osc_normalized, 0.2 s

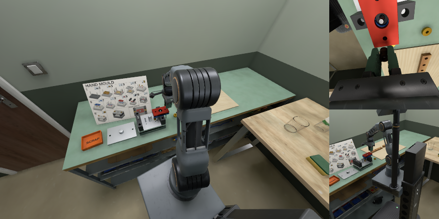R 452 -132 173, -1 1 -100, 99 -15 -1, 17. Base. Head -28 48. Camera 9 129 696, 59 -31 -74, -47 -88 0

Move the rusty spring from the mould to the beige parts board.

[-0.054, -0.311, -0.026, 0.000, 0.000, 0.000, 0.77, 0.000, 0.000, 0.000, 0.000, 0.000]
